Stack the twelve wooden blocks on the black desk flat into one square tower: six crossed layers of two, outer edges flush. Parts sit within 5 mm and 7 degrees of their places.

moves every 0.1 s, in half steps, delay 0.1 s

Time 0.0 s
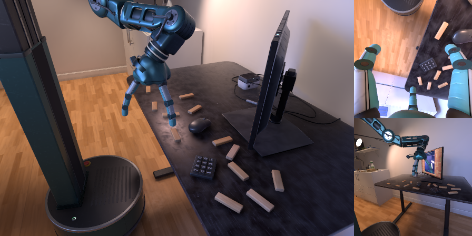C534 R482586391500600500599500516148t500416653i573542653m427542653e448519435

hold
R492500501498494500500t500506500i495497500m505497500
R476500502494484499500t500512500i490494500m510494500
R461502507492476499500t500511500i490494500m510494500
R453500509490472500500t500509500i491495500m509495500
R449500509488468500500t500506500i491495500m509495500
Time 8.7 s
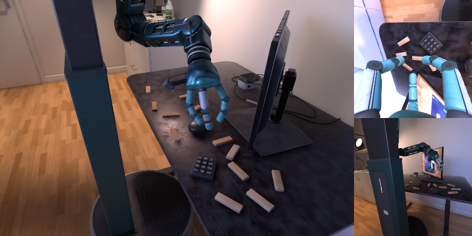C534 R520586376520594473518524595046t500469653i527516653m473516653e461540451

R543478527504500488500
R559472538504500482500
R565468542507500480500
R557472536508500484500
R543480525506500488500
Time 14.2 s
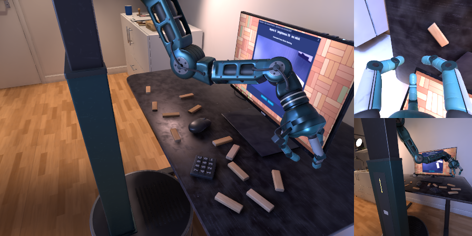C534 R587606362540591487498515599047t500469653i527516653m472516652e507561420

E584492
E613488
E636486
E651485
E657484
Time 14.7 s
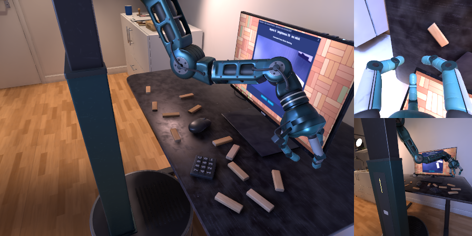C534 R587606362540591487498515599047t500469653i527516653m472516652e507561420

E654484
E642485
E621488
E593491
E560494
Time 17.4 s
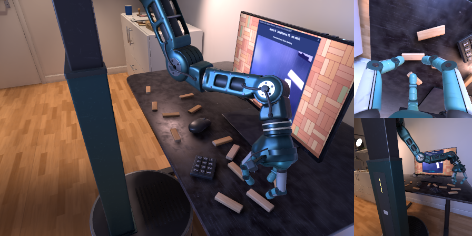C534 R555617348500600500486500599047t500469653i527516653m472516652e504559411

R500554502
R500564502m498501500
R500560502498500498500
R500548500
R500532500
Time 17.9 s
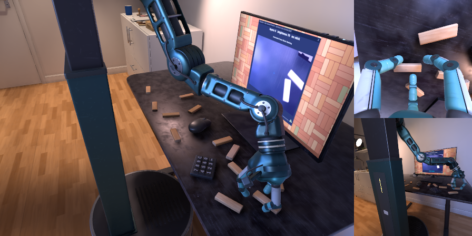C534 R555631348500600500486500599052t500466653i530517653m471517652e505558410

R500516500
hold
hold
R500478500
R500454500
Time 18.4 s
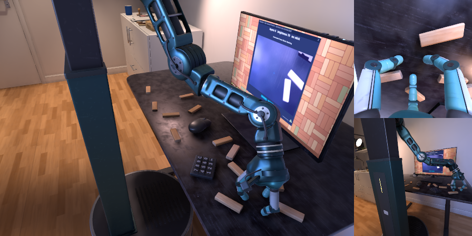C534 R555633348500600500486500599052t500466653i530517653m471517652e506557409

R500444500
R498452502
R498470502
R500490500
hold
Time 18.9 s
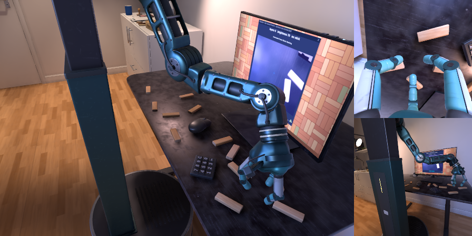C534 R554621349500600499486501599052t500466653i530518653m471517652e504559411

hold
R519476489500492500500
R539448480500482500500
R552430473500476500500
R558428468500474500500
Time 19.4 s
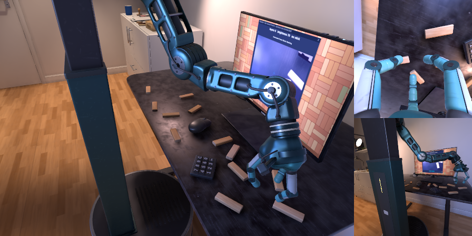C534 R560614345500600500477500597052t500466653i530518653m471517652e507557409

R550436471500476500500
R537450480500482500500
R519472491500490500500
R506490498
hold
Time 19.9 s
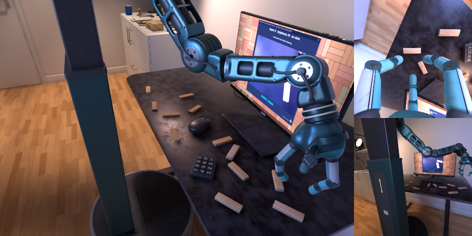C534 R570601340500600500461500592052t500466653i530518653m471517652e515548401

hold
R500506500
R500518500e500518500
R500534500e500534500
R500546500e500542500
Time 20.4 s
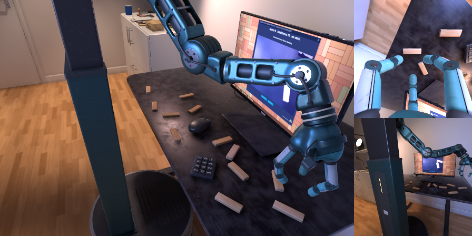C534 R570604340500600500461500592052t500466653i530518653m471517652e515549401

R500550500e500540500
R500544500e500538500
R500534500e500538500
R500522500e502538500
hold
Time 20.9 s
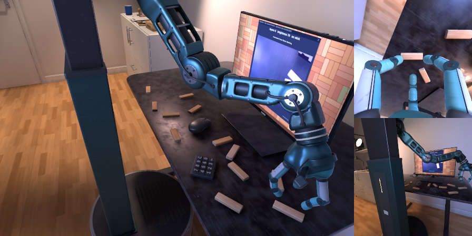C534 R570616340500600500461500592052t500466653i530518653m471517652e515560401

hold
R500500500
hold
hold
R502528500
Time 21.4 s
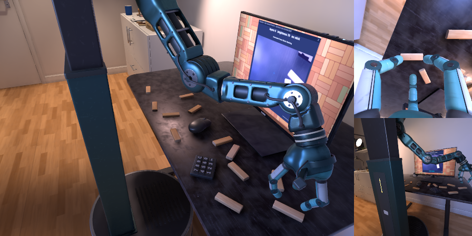C534 R570616340500600500461500592052t500466653i530518653m471517652e515563401

R506554498502500500500
R506564498
R504560498
R500548502
R500532502
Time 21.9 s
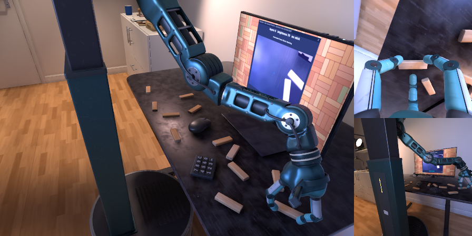C534 R571631339500600501461499592052t500466653i530518653m471517652e517561400

R500516500
hold
hold
Rt500503500i497498500m502499500
Rt500509500i493496500m507496500
Rt500512500i489494500m510494500
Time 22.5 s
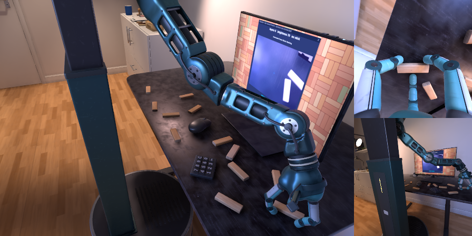C534 R571633339500600500461500592050t500467653i530517653m471517652e517560399

Rt500505500i492496500m507496500
R500504502t500504498i495497498m505497498
Rt500506497i492495496m508495496
R500498502500498500500i493496497
R498470504500496500500
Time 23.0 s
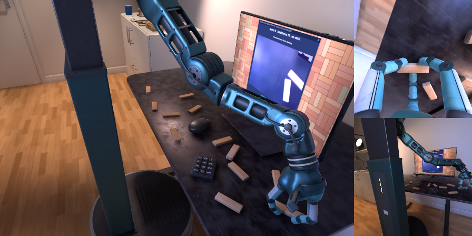C534 R571633340500600500461500592030t500478651i520511651m478513652e517560399

R495440512500494500500i497498499
R484432539500490500500m508495497
R474440570500484500500i496498498
R468458592500480500500
R466478602502478502500
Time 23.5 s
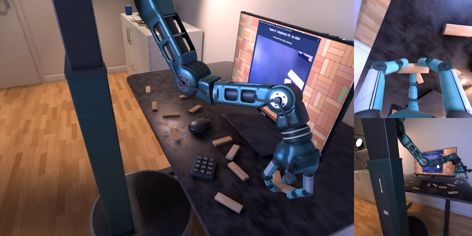C534 R567619350501600499452501588029t500479651i518510650m478513652e511569407

R465492604502480502500
R463498607502480502500
R463500607502478502500
R463500607502478500500
R463500607502480500500
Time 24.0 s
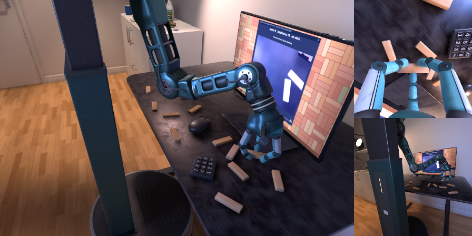C534 R558617379500600500436501577029t500479651i518510650m478513652e496581425

R463502609502480502500
R463502607502480502500
R463500607502480500500
R465500606502478500500
R463502607502478502500
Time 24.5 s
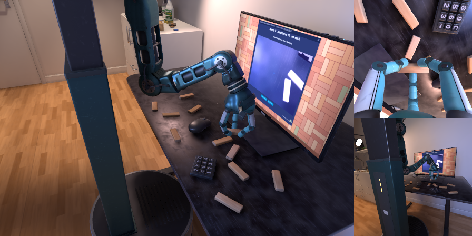C534 R547616408501600500422501563029t500479651i518510650m478513652e478585439

R463502607502480502500
R465500604502480500500
R465500604502480500500
R463502607502480502500
R463502607502480502500
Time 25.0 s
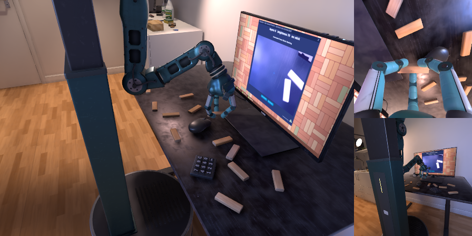C534 R537616437501600500412501547029t500479651i518510650m478513652e462585440

R463502607502480500500
R465500606502478500500
R465500608502478502500
R465504608502480502500
R465506608502480502500
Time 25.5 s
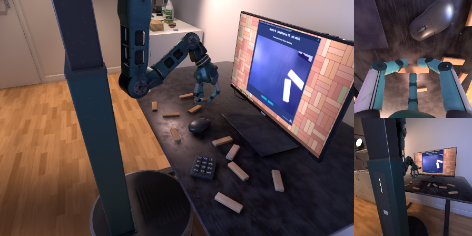C534 R527616465501600500404501528029t500479651i518510650m478513652e462584433

R465516604502480502500
R466526598502480500500
R475538576502484500500
R485544547502486502500
R493532522
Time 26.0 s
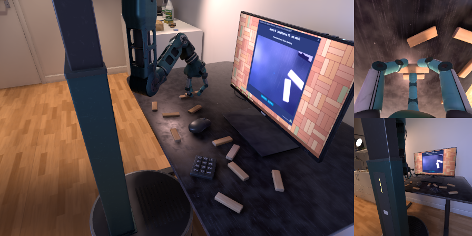C534 R519623489501600500401501512029t500479651i518510650m478513652e470585436

hold
hold
R500500500
R498502502
R496516504
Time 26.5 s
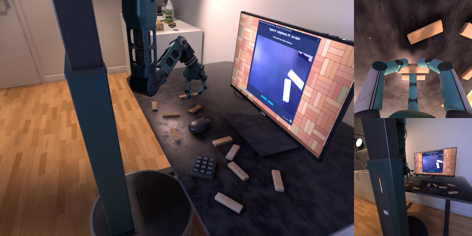C534 R519626491500600501400500510029t500479651i518510650m478513652e471585436

R496530506
R496530506
R498524504
R500514500
hold
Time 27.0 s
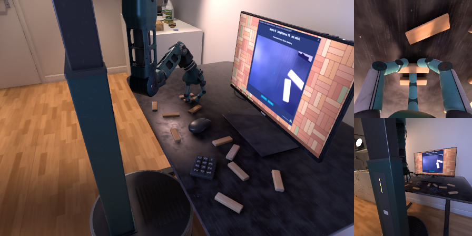C534 R518633492500600500400500509029t500479651i518510650m478513652e470585436

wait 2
Rt500502499i498499499m507496497
Rt500497501i502501501m503498499
Rt500492501i507504502m498501500
Rt500490501i509505502m495503500
Rt500491501i509505502
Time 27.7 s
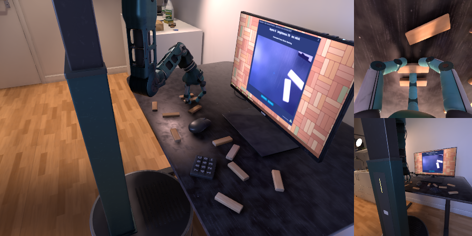C534 R518633492500600501400500510036t500474652i522512651m477514652e470585436

Rt500496501i505503501
R502486498500502500500i502501500
R507458492500504500500t500501500
R520444473500510500500
R540454441498518500500
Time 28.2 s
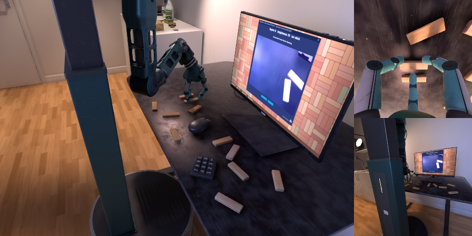C534 R519627491500600501401500512047t500468653i528516652m472516652e470585436

R557470420498522500500
R563482412500524500500
R564490410500526500500
R564494410498526498500
R564496410498526498500
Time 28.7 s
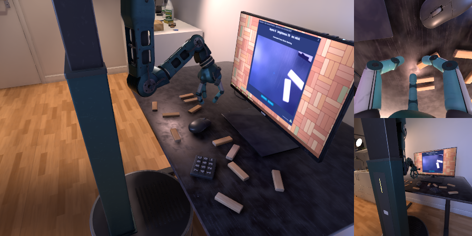C534 R535620468499600501406499533047t500469652i528516652m472516652e468585437

R564498410498526498500
R562498408498526498500
R558496406498526498500
R554496402498526500500
R554498400498526500500
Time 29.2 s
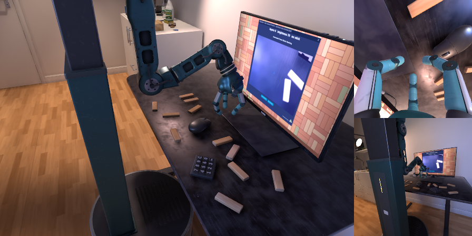C534 R551619443500600501417499555047t500469652i528516652m472516652e475585441

R550498401498526498500
R546496401498526498500
R544496397498526500500
R539498395498526500500
R537498395498526498500
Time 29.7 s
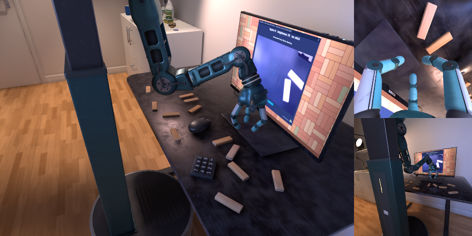C534 R563618415500600501433499574047t500469652i528516652m472516652e489584439

R534496396498524498500
R531496394498524500500
R531498394498526500500
R531500394498526498500
R529504394498526500500
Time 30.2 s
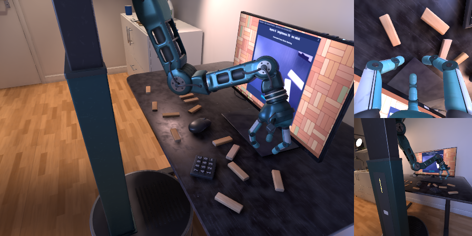C534 R572618386500600501452499588047t500469652i528516652m472516652e504578428

R526510406498524500500
R520518431498518498500
R513518455498512498500
R507510482
hold
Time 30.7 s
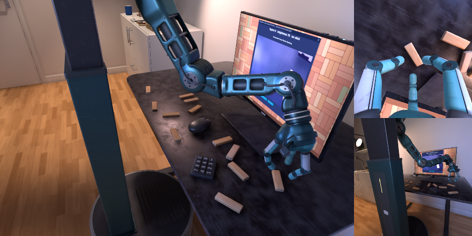C534 R577621367500600501468499595047t500469652i528516652m472516652e515571416

hold
hold
hold
R500520500t500497500i502501500m498501500
R500540500
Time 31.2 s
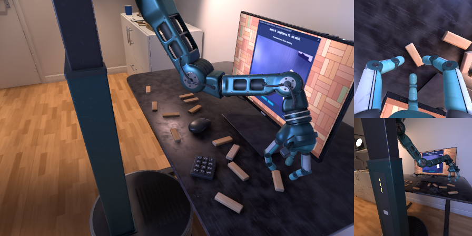C534 R577622367500600500468500595047t500469652i528516652m472516652e515570416

R500546500
R500542500
R500532502
R500522502
R500512500
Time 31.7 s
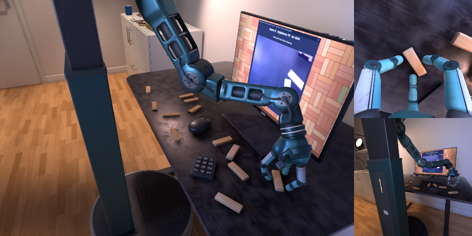C534 R577633367500600500468500595052t500466652i529517652m471517652e515571417

hold
hold
Rt500505500i496498500m504498500
Rt500511500i491495500m509495500
Rt500512500i490495500m510494500
Rt500501500i499499500m501499500
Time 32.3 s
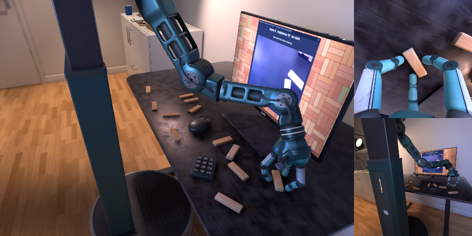C534 R577633367500600500468500595044t500470652i527515652m474515652e515570416

Rt500504498i495497498m505497498
Rt500506498i492495497m507496497
R500492500t500506498
R500470500
R500454500i491495497
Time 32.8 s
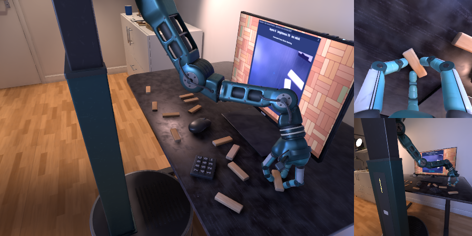C534 R577633367500600500468500595029t500479651i522513652m481511651e515571417

R500454500i492495497
R500468502
R500484500
hold
hold
